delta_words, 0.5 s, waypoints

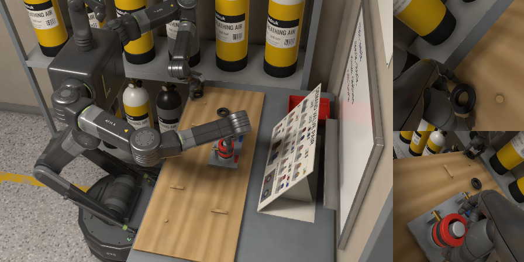R 51 1125 1062, 0 100 0, -23 0 97, 44, tips 15 7 124, 15 87 125, 6 43 74, -10 40 66, -22 39 59. L -57 1199 1450, 0 100 0, -52 0 -86, 46, tips 15 -5 124, 15 -88 125, 7 -44 74, -10 -40 66, -21 -39 60. Base. Camera 2049, -4 70 71, 100 5 0

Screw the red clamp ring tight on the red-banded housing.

R right 0 cw 1 close 9t500507500i500492500m500500499r500500500l500500500 L right 0 tipaway 0 close 1t500500500i499500500m500500500r500500499l500500500 B500500500
